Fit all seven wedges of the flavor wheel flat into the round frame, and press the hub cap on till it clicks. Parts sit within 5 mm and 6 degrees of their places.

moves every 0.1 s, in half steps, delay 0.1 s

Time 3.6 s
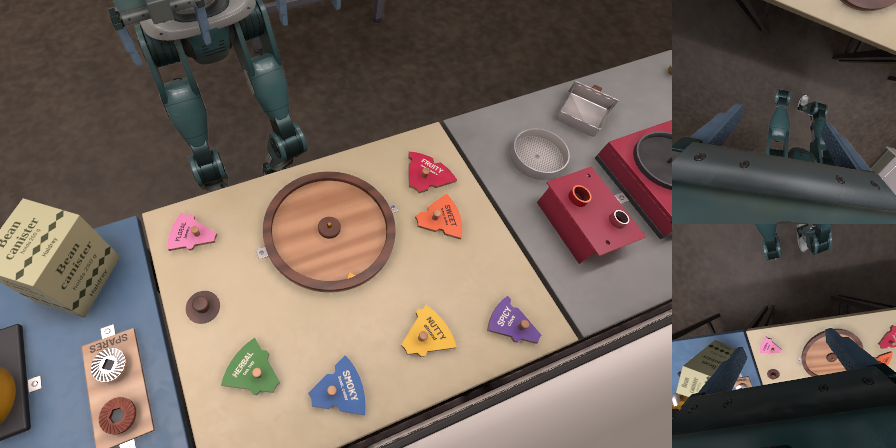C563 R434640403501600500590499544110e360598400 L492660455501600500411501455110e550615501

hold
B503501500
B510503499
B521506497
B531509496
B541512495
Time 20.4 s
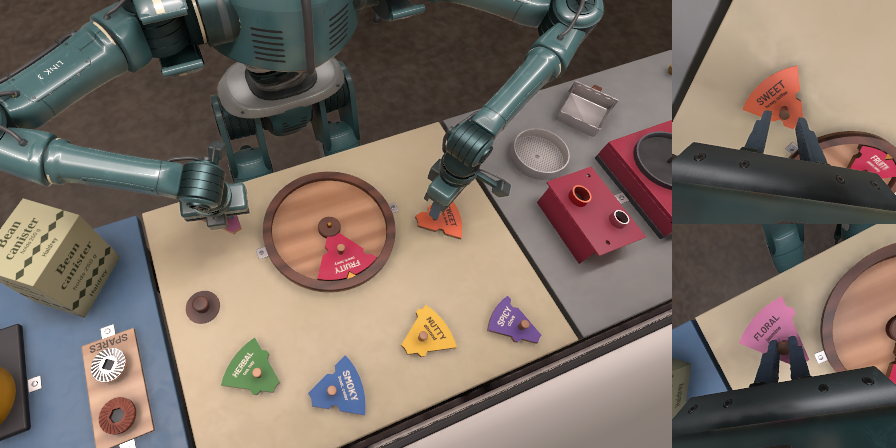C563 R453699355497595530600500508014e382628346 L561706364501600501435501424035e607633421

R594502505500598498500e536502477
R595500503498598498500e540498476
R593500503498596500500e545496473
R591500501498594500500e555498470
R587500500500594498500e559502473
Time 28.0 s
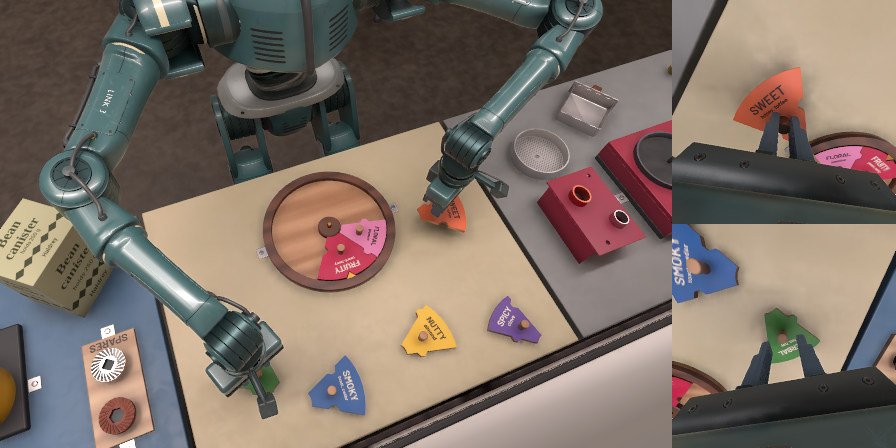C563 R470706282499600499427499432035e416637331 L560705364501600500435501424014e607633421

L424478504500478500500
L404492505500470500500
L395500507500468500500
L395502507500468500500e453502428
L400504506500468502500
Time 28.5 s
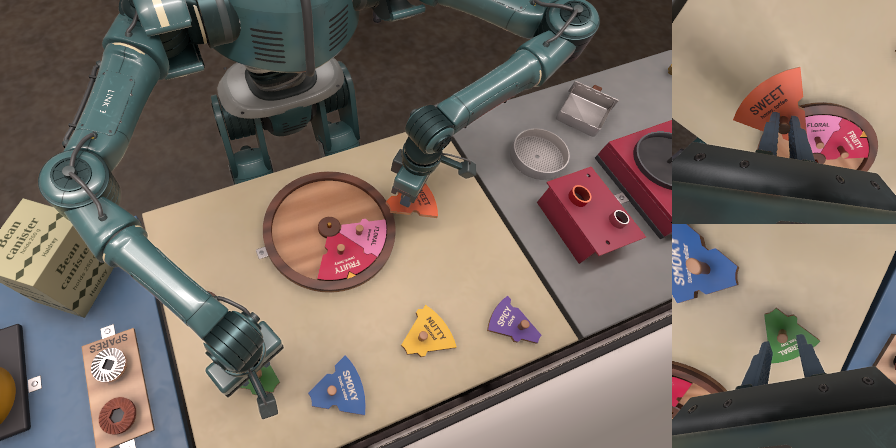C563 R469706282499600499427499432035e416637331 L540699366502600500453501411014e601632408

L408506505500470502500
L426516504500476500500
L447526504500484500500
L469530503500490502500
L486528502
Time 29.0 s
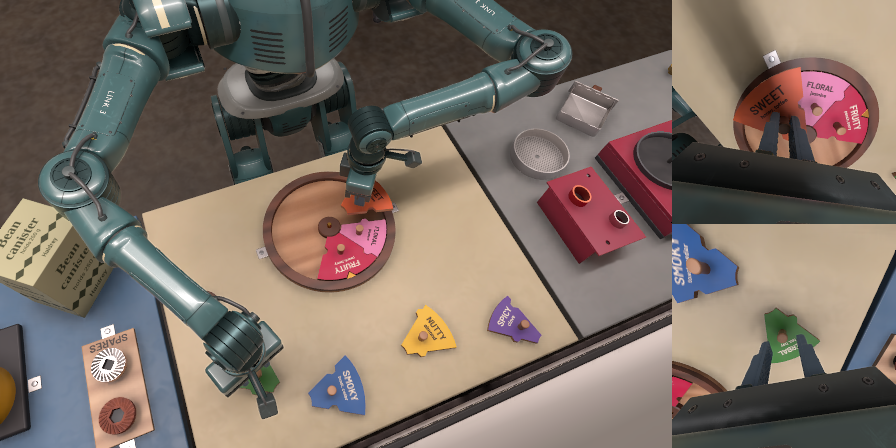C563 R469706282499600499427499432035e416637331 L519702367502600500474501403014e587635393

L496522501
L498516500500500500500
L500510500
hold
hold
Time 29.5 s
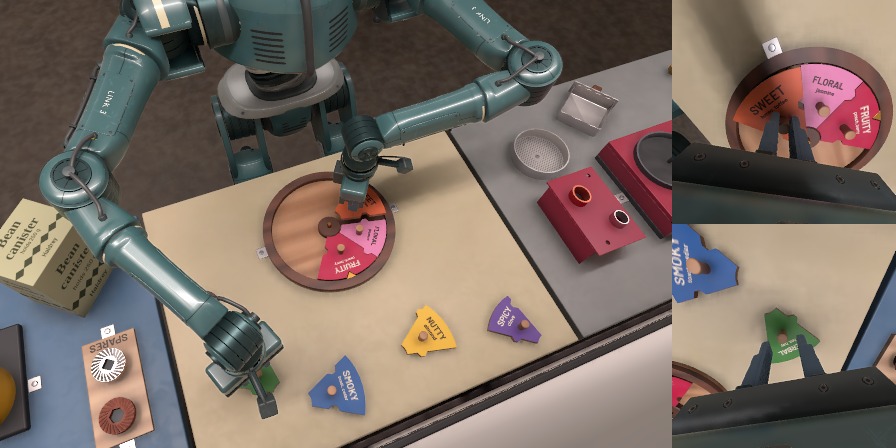C563 R470706282499600499427499432035e416637331 L516708367501600500478500403014e586639392

hold
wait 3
L500504500
L498506500500498500500
L498510500
L500512500
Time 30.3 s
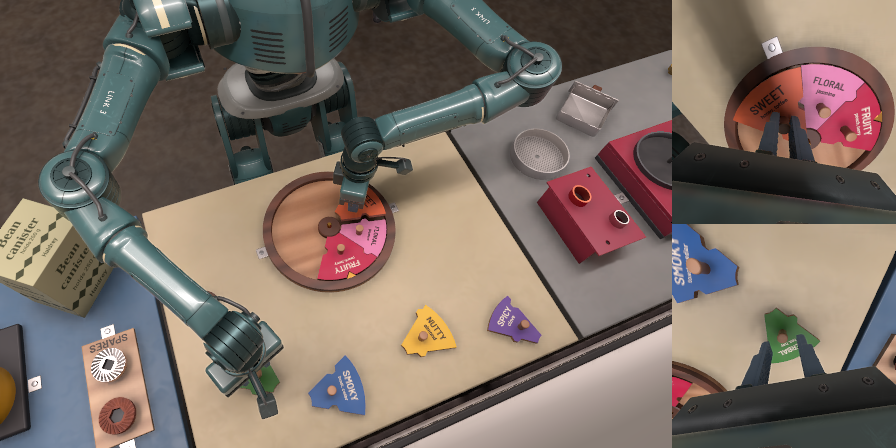C563 R470706282499600499427499432035e416637331 L516709367501600500478500402014e586639392

L500516500
L500516500
L500514500500502500500
L500510498
L500506498500502500500
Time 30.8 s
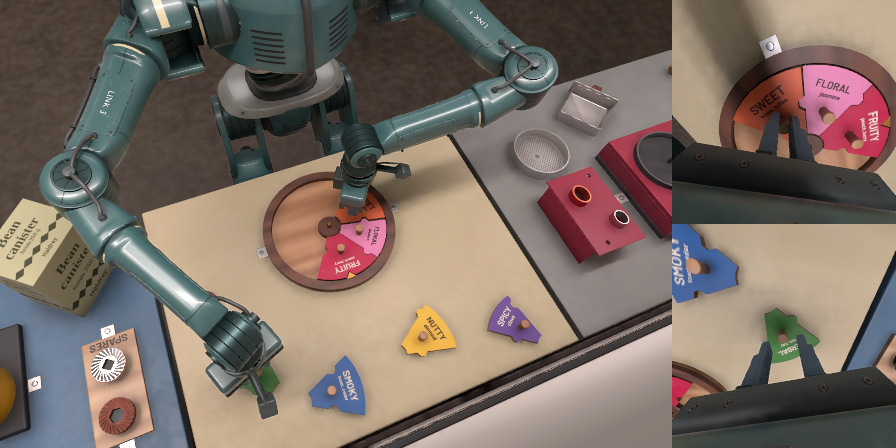C563 R470706282499600499427499432035e416637331 L516713367501600500478500403014e585641392

L502504500
L502502500
hold
hold
L500500500500500500517
hold
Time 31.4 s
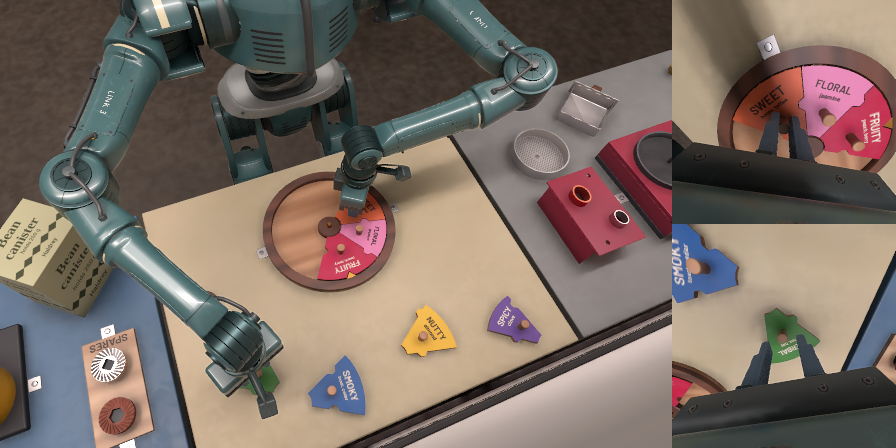C563 R469706282499600499427499432035e416637331 L516713367501600500477500403014e585642392

hold
hold
hold
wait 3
R502512502 L500488500
R502524502 L500474500
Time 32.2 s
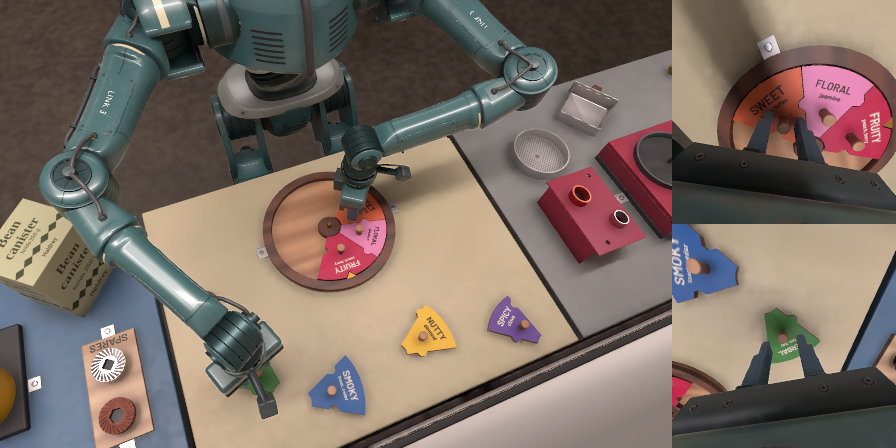C563 R470706282499600499427499432035e416637331 L516713367501600500477500403031e585642392

R500536502 L501456496500502498500
R500542500 L506444487500506498500
R500534502 L518456464498520498500
R500518500500500500465 L530476440499534496503
L540492417497546493500
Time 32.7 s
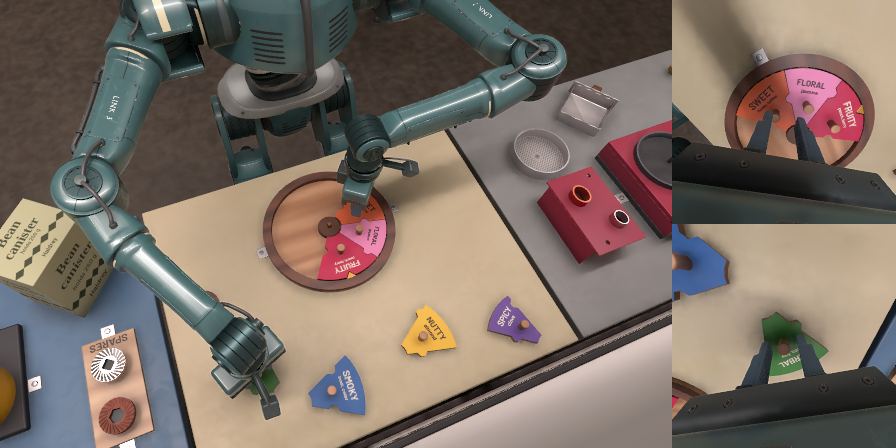C563 R470715282499600499427499432035e418641332 L519702362502600499467500406031e586636392

R500502500 L547498400495554493500
L550500395493558493500
L551500395493558493500
L550502395493558493500
L550500393491558492500
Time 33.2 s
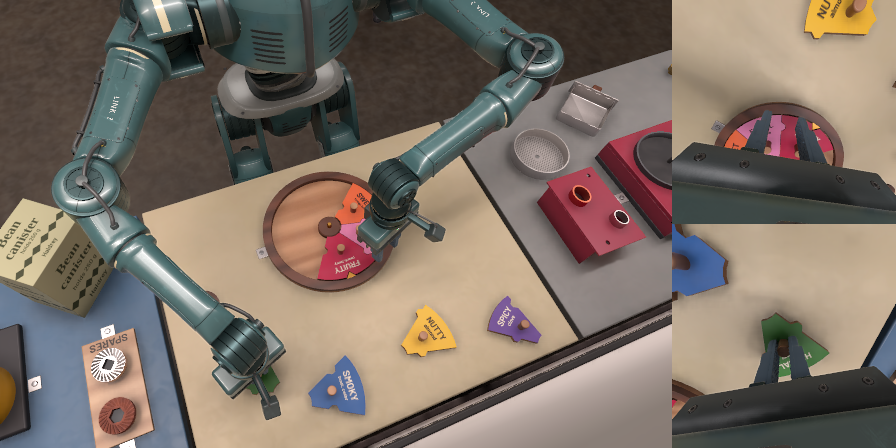C563 R470716282499600499427499432015e418642332 L531701335507600493426501433034e583633389

L548500392491560494500
L548502394490558496500
L545508400490556496500
L541512407490552496500
L532516428492540497500
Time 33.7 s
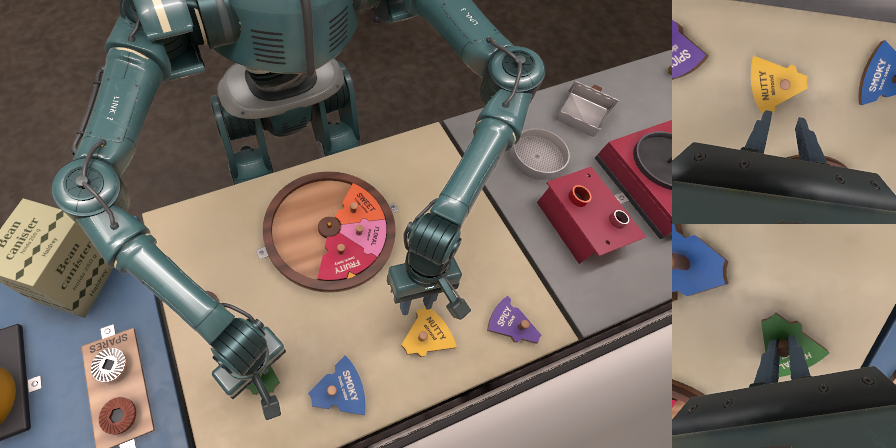C563 R470716282499600499427499432014e418642332 L543702308504599484402500479034e576635384

L520516453494526499500
L508512475496514499500
L504508490
hold
hold
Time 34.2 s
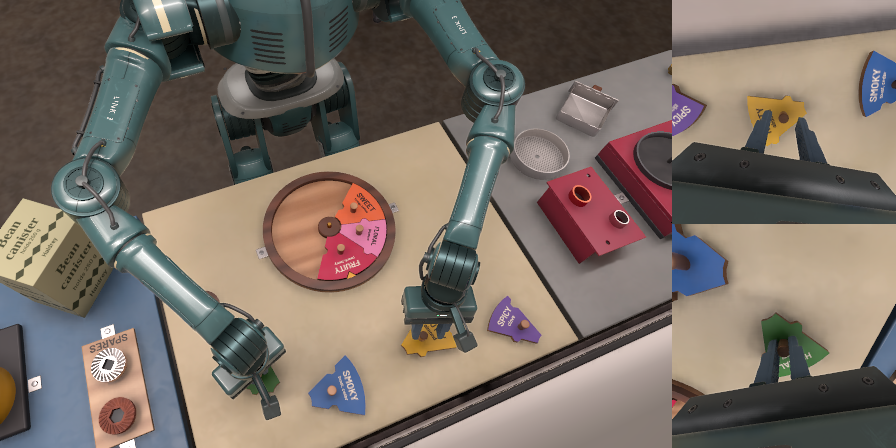C563 R470716282499600499427499432014e418642332 L547705299501598480400500496034e568639381

hold
R500488500
R500472500
R500446500e490468498
R501426504500496500500
R510432526500482500500
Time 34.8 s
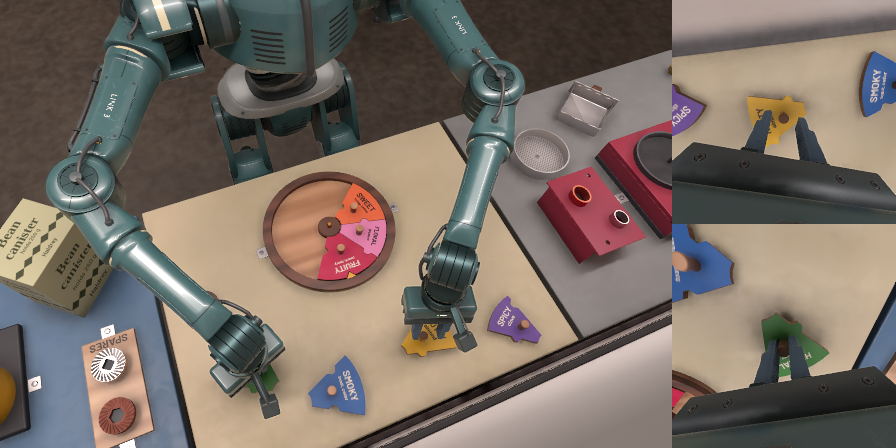C563 R470710282499600499427499432014e417639331 L547705299501598480400500496034e568639381

R518456554502464500500
R527480581502444500500
R536494603500428500500
R540498616500422500500
R541498620502420500500
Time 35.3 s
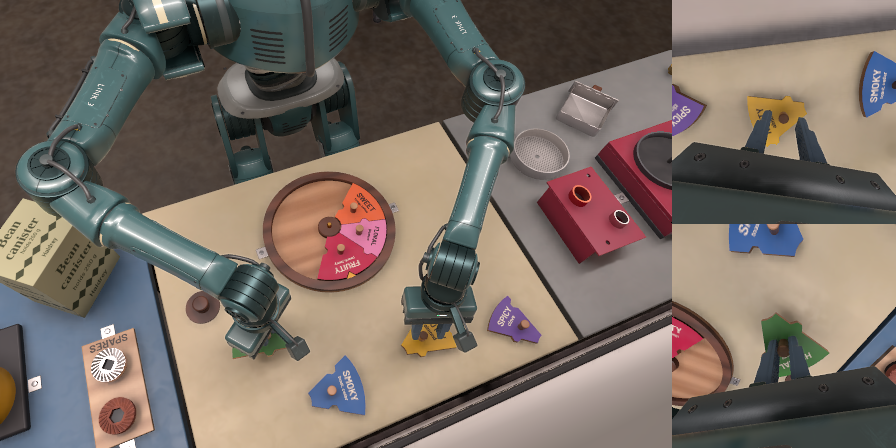C563 R476699299499600499459499409014e411633332 L547705299501598480400500496034e568639381

R539500620502418500500
R540502618502420500500e519492495
R539504612502424500500e532494493
R536506603500430500500
R529518584500444500500
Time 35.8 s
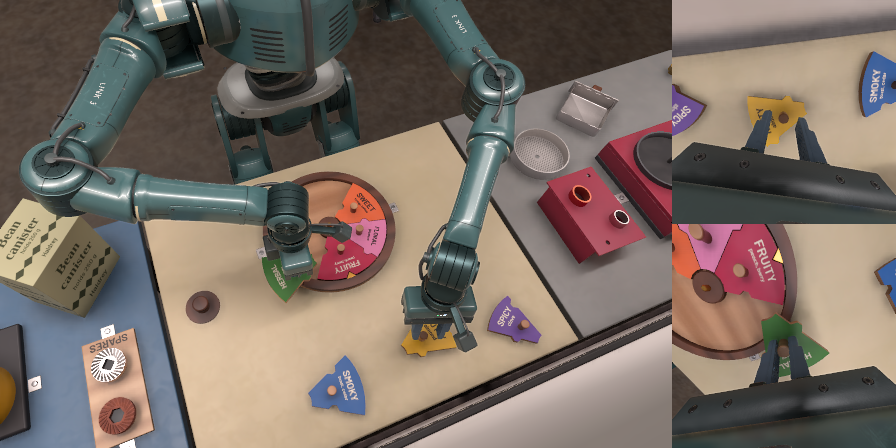C563 R486699327500600499525499403014e414632332 L547705299501598480400500496034e568639381

R521526560502460500500
R513530534502476500500
R506530515500488500500
R503524505
R502516502
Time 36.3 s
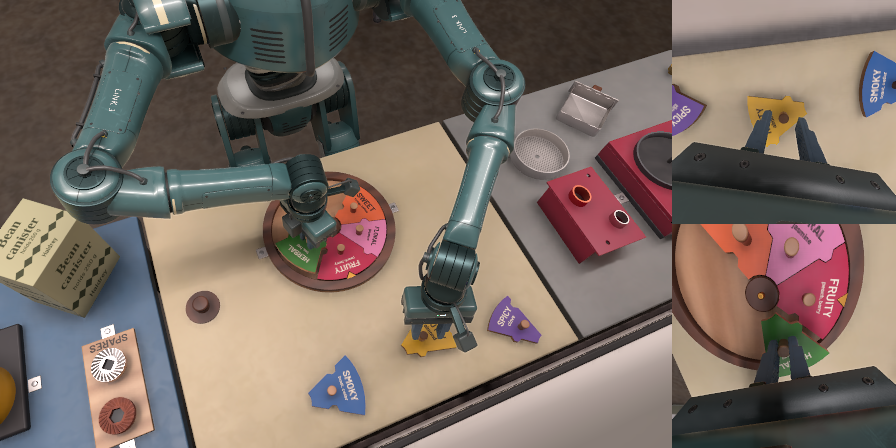C563 R492706344500600499562499421014e421636331 L547705299501598480400501496034e568639381

R500510500
hold
hold
hold
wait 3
R500502500500500498500
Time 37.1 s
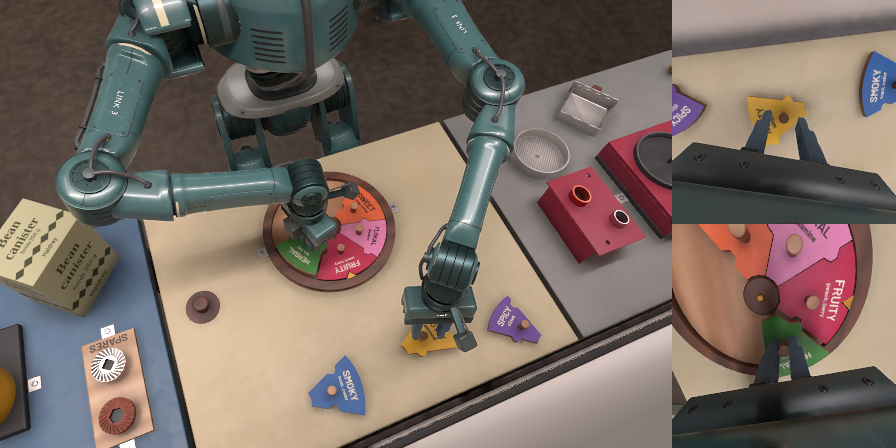C563 R492708344500600499562499421014e422637331 L547705299501598480400501496034e568639381

R500506502
R500510502
R500512500
R500514500
R500514500
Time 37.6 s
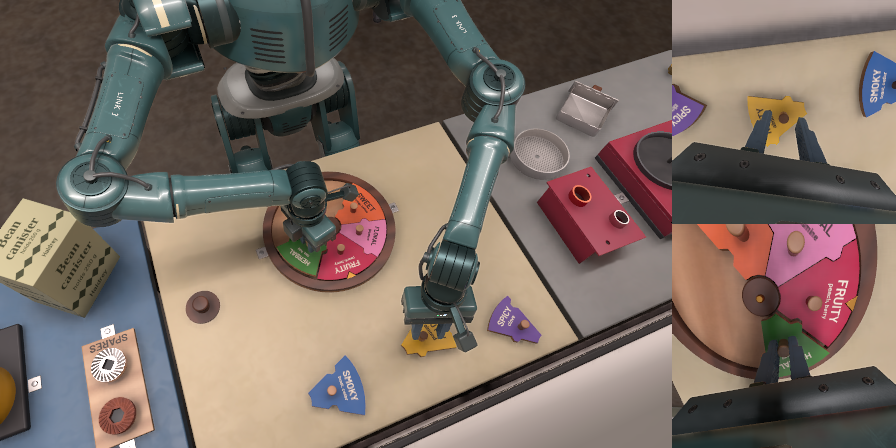C563 R492711344500600499562499421014e421638331 L547705299501598480400500496034e568639381

R502514500
R502510498
R502506498498498500500
R500504498
R500502500
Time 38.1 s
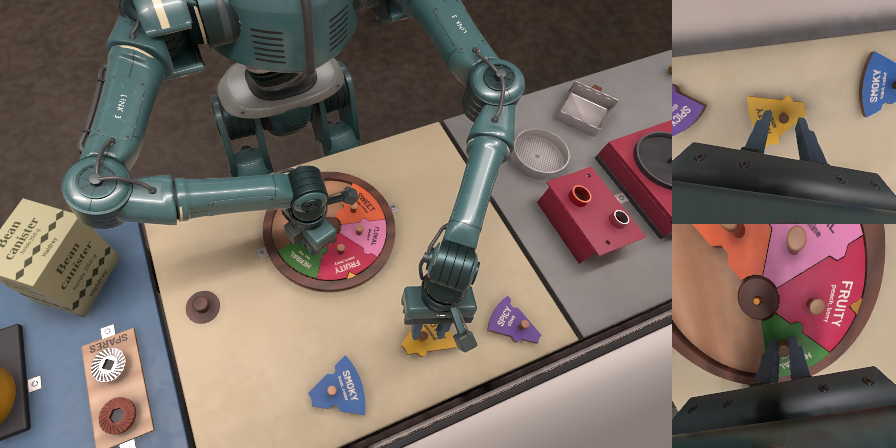C563 R493714344501600498562498422014e422640331 L547705299501598480400501496034e568639381

hold
hold
R500500500502500500517
hold
R500500500500500500500
hold
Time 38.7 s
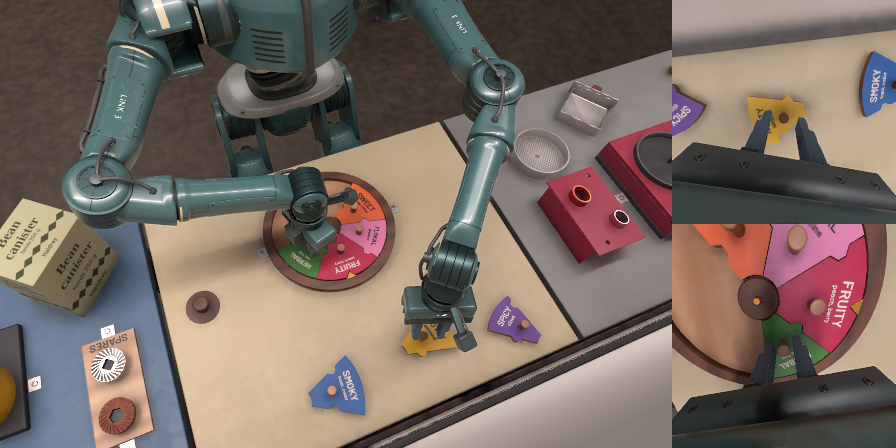C563 R493714344500600499563499422024e422640331 L547705299501598480400500496034e568639381

hold
hold
R500488500 L498512500
R500474500 L498524500
R501456496500498500500 L498536502
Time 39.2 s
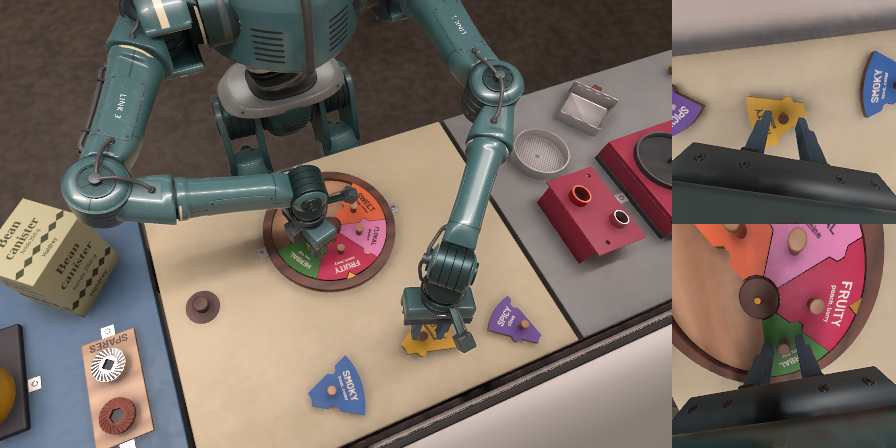C563 R493712344501600498563498422031e422639331 L547707299501598480400500496034e568639381

R502444488500496502500 L500540500
R506456464497488504500 L500532500
R510476437497478504503 L500520500500500500466
R514492413495470505500 L500508500
R515498397493464507500
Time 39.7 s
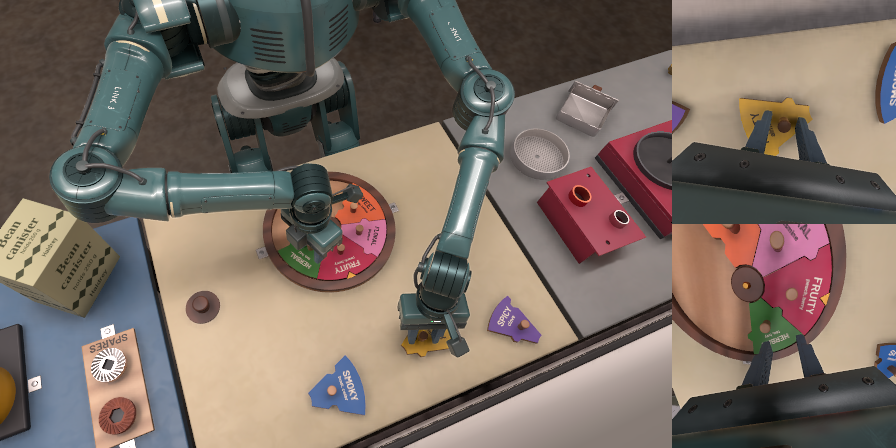C563 R494702337499600497570499428034e422634330 L547714299501598480400500496034e566644381

R516500391493462507500
R518500391493460505500
R520500392491460505500
R520502392489462504500
R520502390489462504500
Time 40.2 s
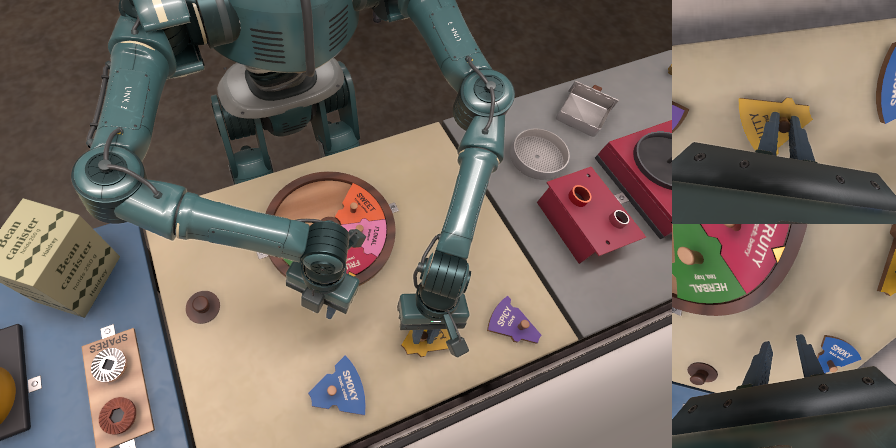C563 R498702305495599489591500460034e429633330 L547715299501598480400501496015e566644381

R520502390491460503500
R519506396492462501500
R519512406490466500500
R516516428492474501500
R510516453494482501500
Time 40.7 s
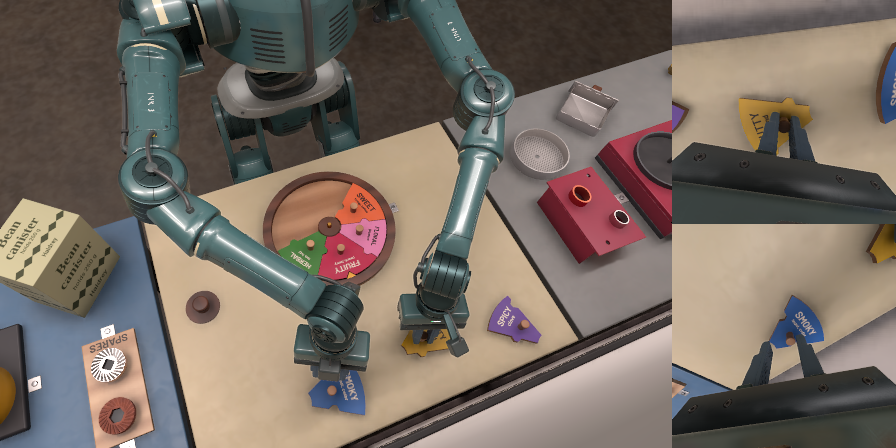C563 R502703278498598481600500491034e443635331 L547715299501598480400501496015e566644381

R504512476
R502508490
hold
hold
hold
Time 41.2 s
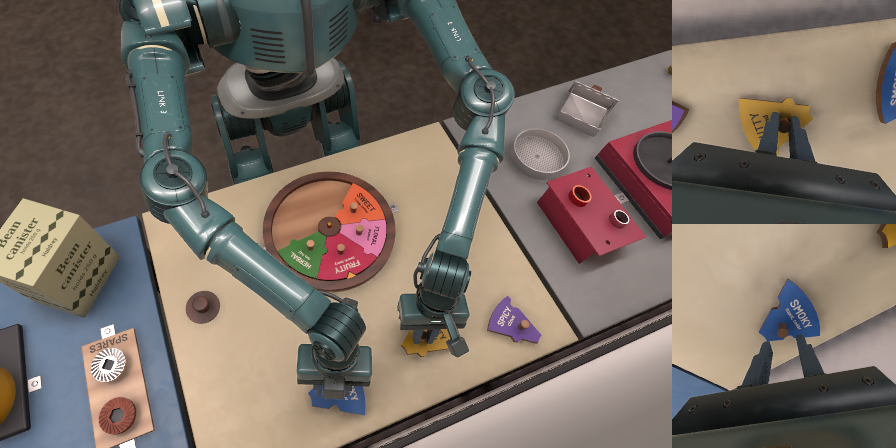C563 R503705273499598479600500497034e448638333 L547715299501598480400500496015e566644381

hold
L500488500
L500472500
L500444500
L497426506500498500500
L486434522500492500500
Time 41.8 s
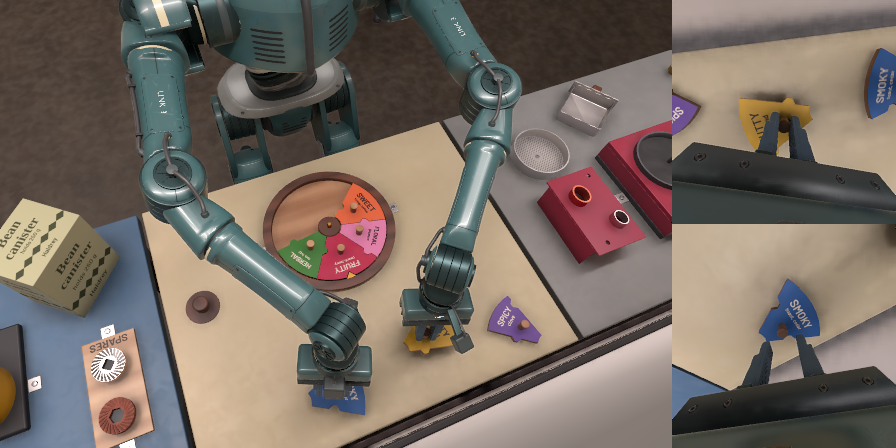C563 R503705273499598478600500497034e448638332 L547706299501598480400501496015e568641381

R500500500500498500500 L473458544500482500500
L458480570500474502500
L447494589500466502500
L442500598502462502500e528480517
L439500600502462500500
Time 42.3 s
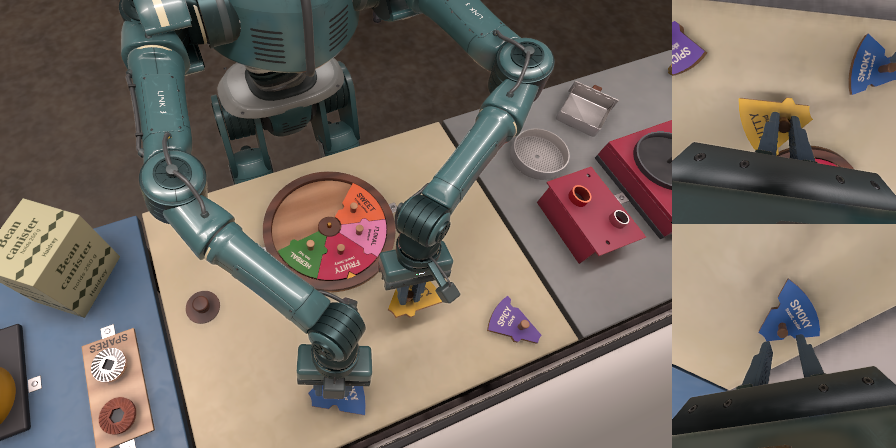C563 R503705273499598478600500498034e448638332 L537698316506598479403500474015e578632386

L439500602502460500500
L439502602502460500500
L439502602502460500500
L439500602502460500500
L439500602502460500500
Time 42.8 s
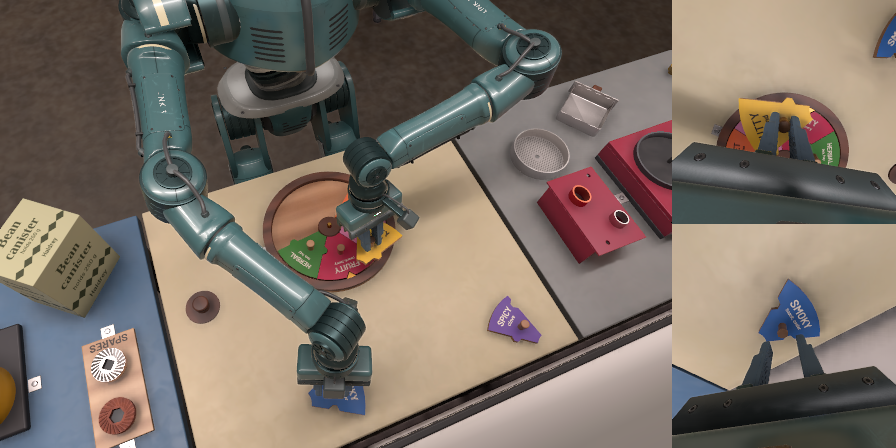C563 R503706273499598478600500498034e448638333 L523698340513598482417500444015e580629387

L441502600502462500500
L442504594502464500500
L448508585500466500500
L459516568500472500500e461512479
Re498496500 L469526552502480500500e470520487
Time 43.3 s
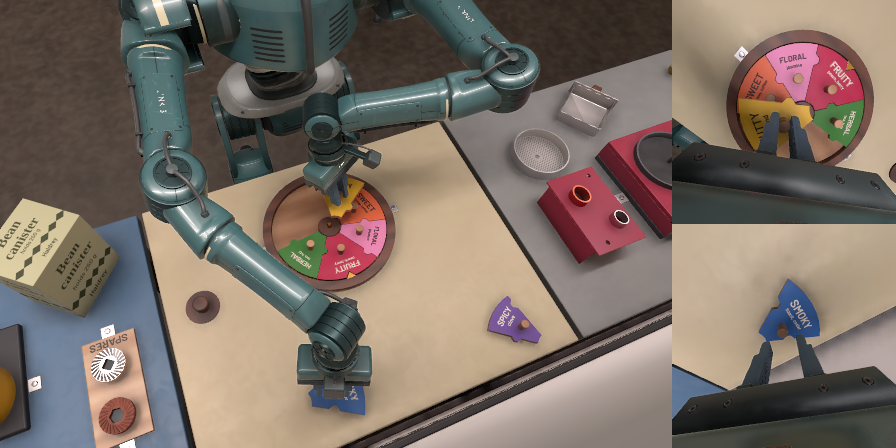C563 R503705273499598478600500498034e448638333 L507700367518597487443500418015e572632382

L483528530502488500500e481524493
R502498500 L492528515500494500500e488516496
L497524506
L500516502
L500510500
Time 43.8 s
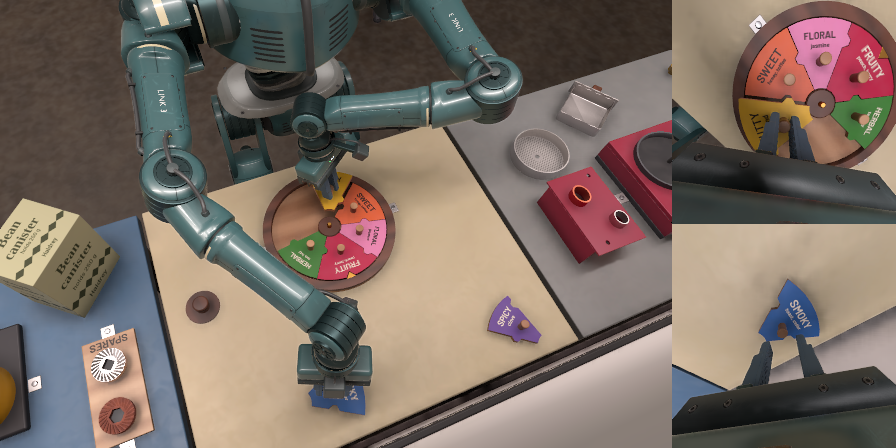C563 R503705273499598478600500498034e448637332 L504706373519597489449500414015e567637380

hold
hold
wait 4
L500504500502498500500
L500508500
L500510500
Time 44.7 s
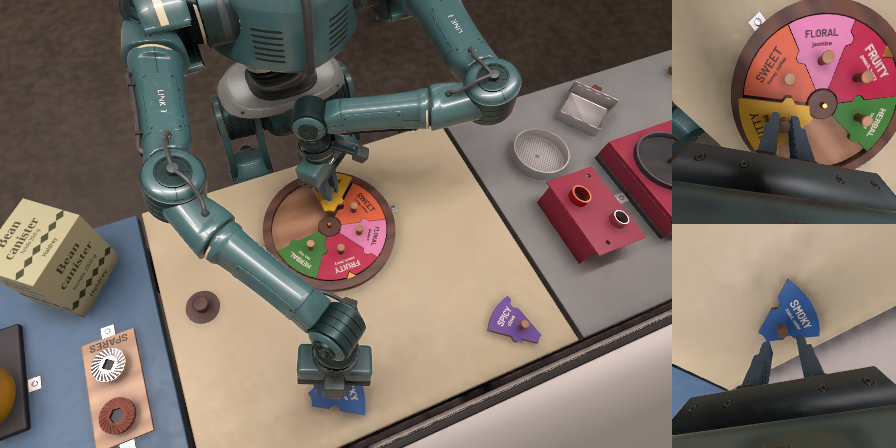C563 R503705273499598478600500498034e448637332 L504708373519598490450501413015e567638380

L500512500
L500514500
L500516500
L500514500
L502512500
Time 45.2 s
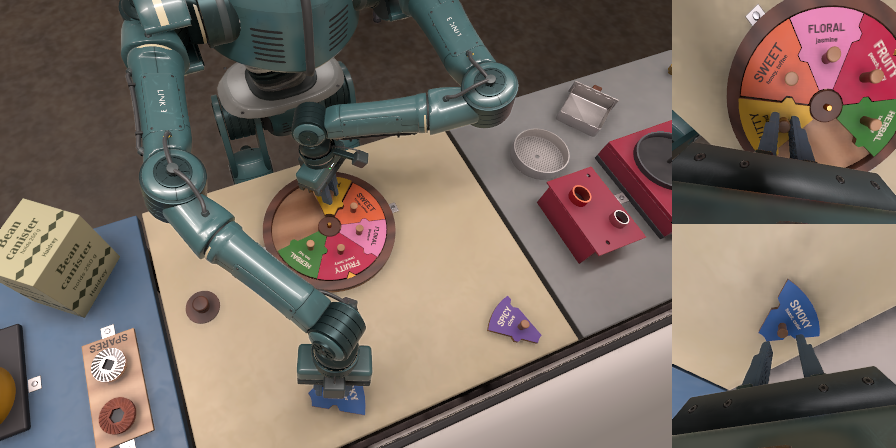C563 R503705273499598478600500498034e448637332 L504712373519598490450501413015e567640380

L502508500500502500500
hold
hold
hold
L500500500500500500517
hold
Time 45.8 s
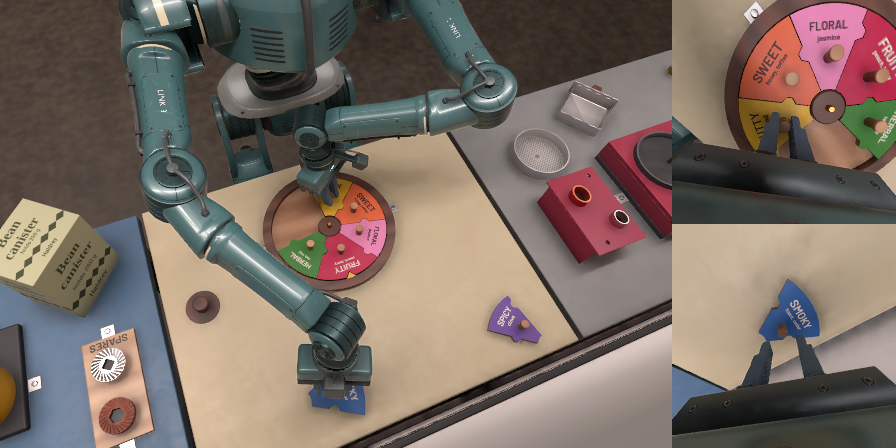C563 R503705273499598478600500498034e448637332 L504713373519598490449501414015e567641381

hold
hold
hold
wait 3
R500512500 L500490500
R498524500 L500476498
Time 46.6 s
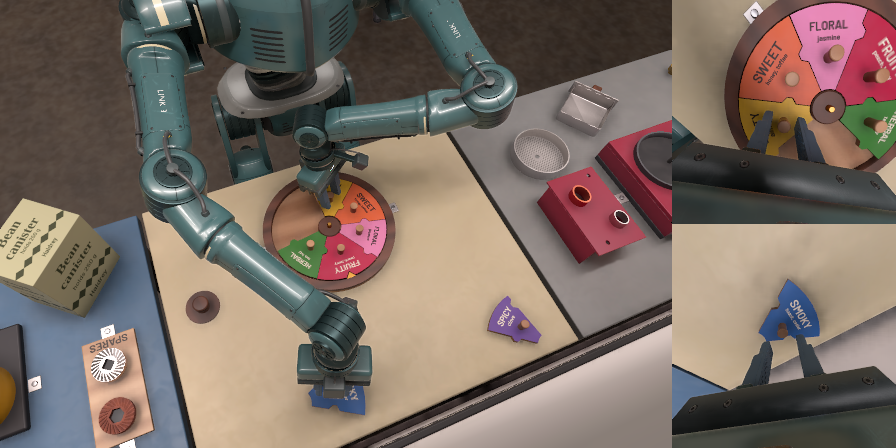C563 R503706273499598478600500498034e448637332 L504713373519598490449501414032e567641381

R498536500 L505456497
R500540498 L511444492500502500500
R500534500 L532454477500504500500
R500520500500500500466 L553476460500508500503
L574492443500510502500
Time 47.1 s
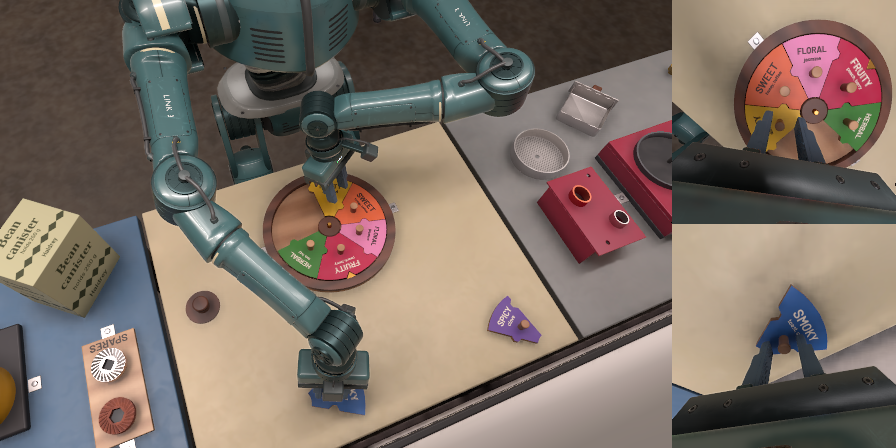C563 R503714273499598478600500498034e450642334 L507702371519598489448501415032e571634382

L589498435500512502500
R500500500 L596500431500512500500
L595502428498512500500
L594502430498512500500
L596500431500514500500
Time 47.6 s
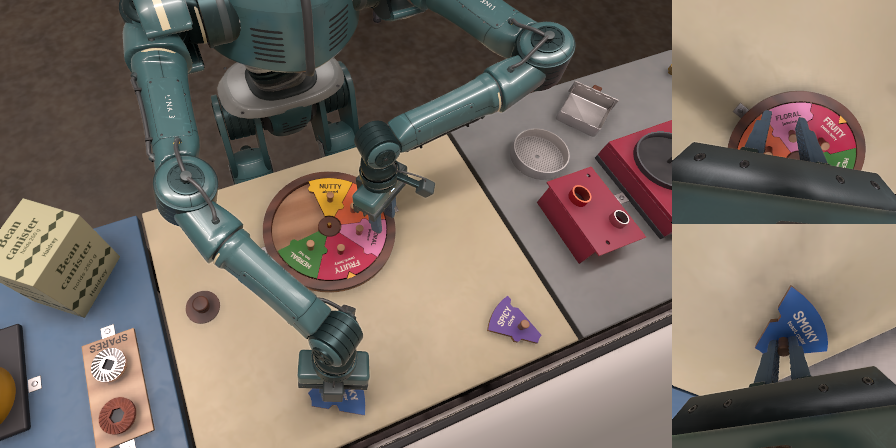C563 R503715273499598479600500498014e451643334 L533701352517598487438500421035e587630393

L596500431500514498500
L594500430498514500500
L594500430498512500500
L596500431498512500500
L596500431500514498500
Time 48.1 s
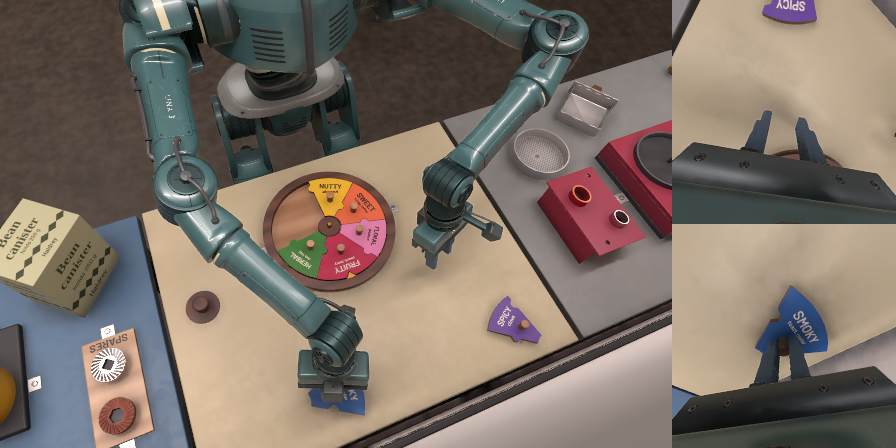C563 R503715273499598478600500497014e451643334 L558701333515598486430500429035e594630400

L595500428500514498500
L595500428498514500500
L594500430498512500500
L589506435500512498500
L579512438500512498500
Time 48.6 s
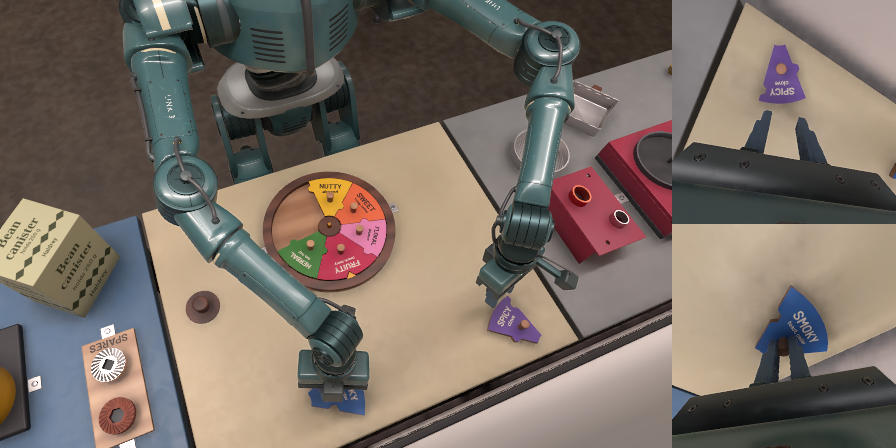C563 R503715273499598478600501497014e451643334 L584701314512598485422500438035e591633397

L561516451498510498500
L542516468
L521512483
L505506493500502500500
L499502496
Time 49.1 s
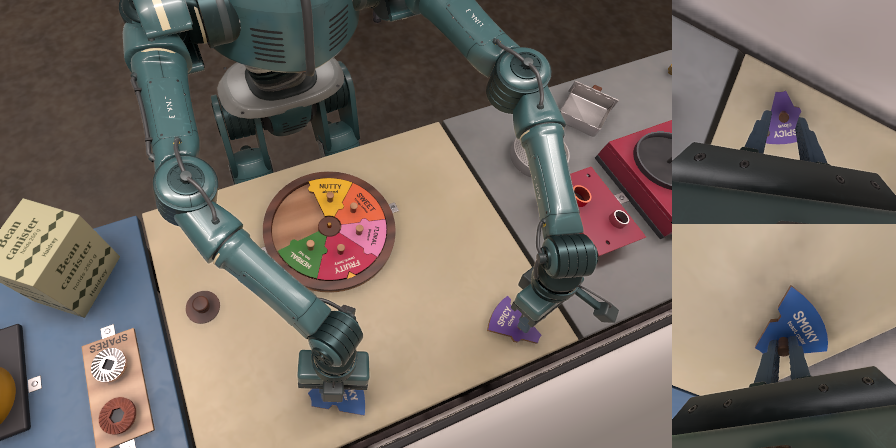C563 R503715273499598478600500498014e451643334 L596705305512598484418500442035e580639388

hold
hold
L500500500
R500498500
R500490500
R500476500
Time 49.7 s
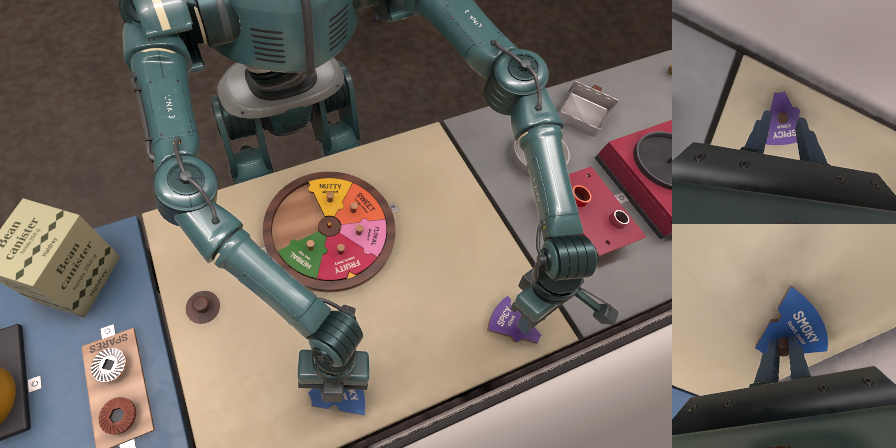C563 R503715273499598479600500498014e451643334 L596705304511598484418500443035e579639387

R500448500500502500500
R500426502500504500500
R493430517500522500500
R488452537500542500500
R482476558500568500500
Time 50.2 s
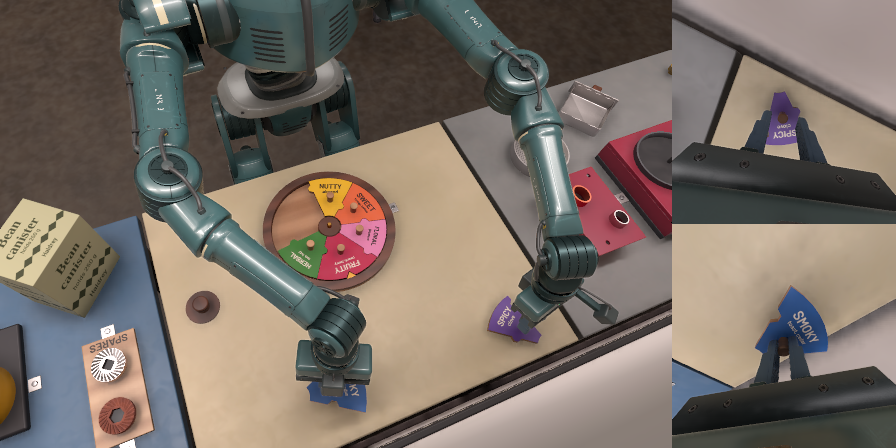C563 R503701275498598478600500490014e446635332 L596705304511598484418500443035e579639387

R480492576500590500500
R476500585502600500500
R476500587502604500500
R477500590500606500500
R479500592500606500500
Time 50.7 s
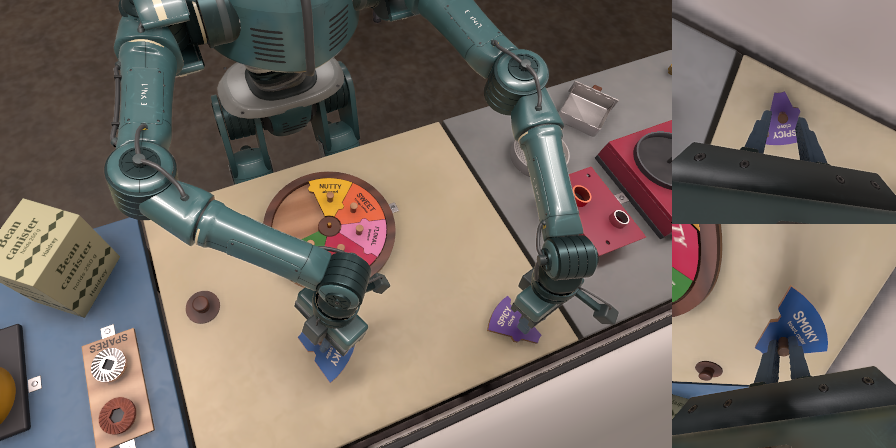C563 R498698292485598485570500429014e440631330 L596705304511598484418500443035e579639387

R479500592502606500500
R479500592502606500500e472502497
R481500592500606500500
R483500590500606500500
R485500591500604498500
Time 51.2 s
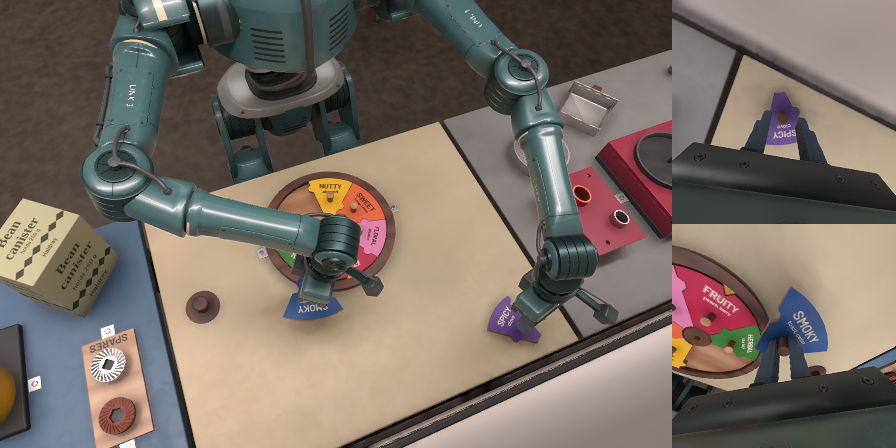C563 R492698319480598506471500404014e432631330 L596705304511598484418500443035e579639387

R485500591500604500500
R486500589500606500500
R486500587502606500500e446502505
R487504581502600500500e452500506
R488508575500592500500
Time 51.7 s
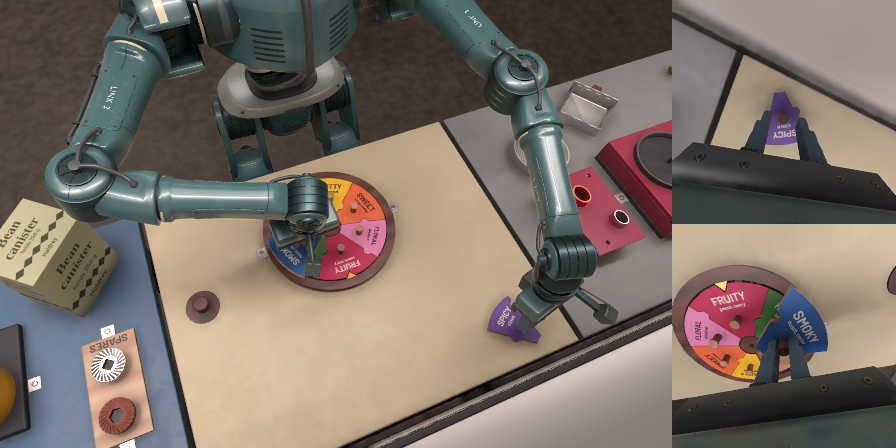C563 R489698343494598519405500470014e419634331 L596705304511598484418500443035e579639387

R490516561500576500500
R493526543500556500500
R496532526500534500500
R498530512500516500500
R499524504502506500500
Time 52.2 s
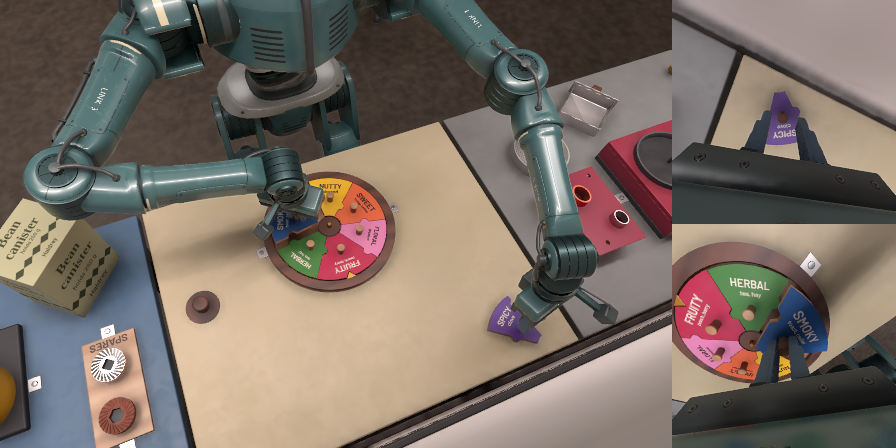C563 R486704358506598519405500530014e411637332 L596705304511598484418500443035e579639387

R500518500
R500510500500500500500
R500504500
hold
hold
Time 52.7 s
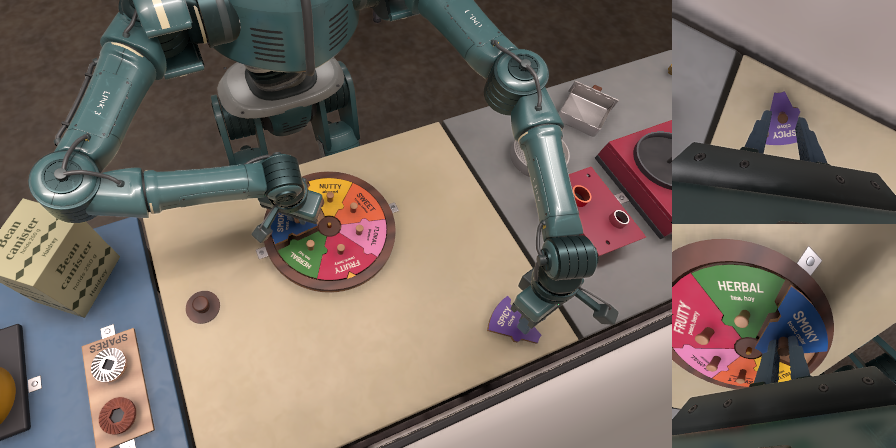C563 R486708358507598519406500533014e411639333 L596705304511598484418500443035e579639387

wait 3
R502504500
R502506498498500498500
R500510500
R500512500
R500516500
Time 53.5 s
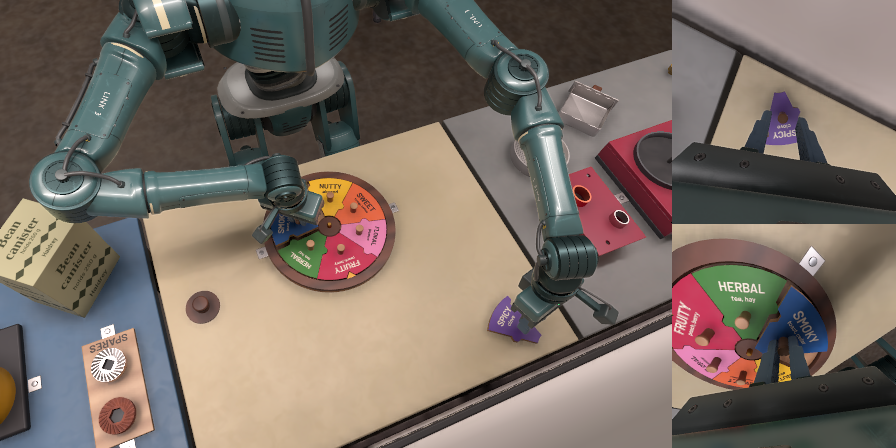C563 R486709358508598519406501533014e411640333 L596705304511598484418500443035e579639387

R500516500
R500514500500498500500
R500510498500496500500
R500506498
R500504498500498500500
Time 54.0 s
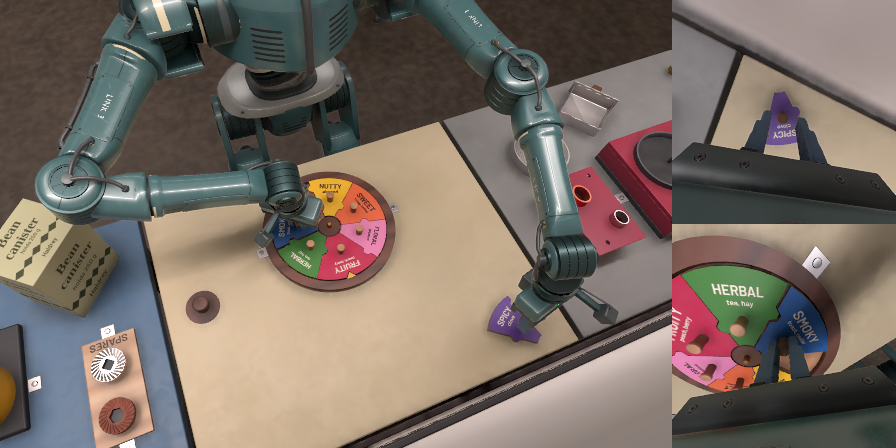C563 R486713358508598519405501531014e412642333 L596705304511598484418500443035e579639387

hold
hold
hold
R500500500500500500517
hold
hold
